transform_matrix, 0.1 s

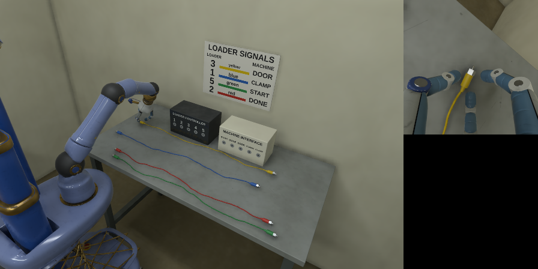R 618 132 47, 6 46 -88, 99 7 10, 35, tips 0 -26 147, 22 13 147, -22 13 147. Base. Camera -392 -905 874, 71 43 -55, 53 -84 3
matrix: -0.109 0.992 0.060 0.618 0.884 0.069 0.463 0.132 0.455 0.103 -0.884 0.047; gripper: 0.035; thumb: 0.000 -0.026 0.147; index: 0.022 0.013 0.147; middle: -0.022 0.013 0.147
base: 0.000 0.000 0.000

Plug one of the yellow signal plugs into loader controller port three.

matrix: -0.121 0.990 0.074 0.620 0.881 0.073 0.468 0.132 0.458 0.122 -0.881 0.044; index: 0.023 0.013 0.146; middle: -0.023 0.013 0.147
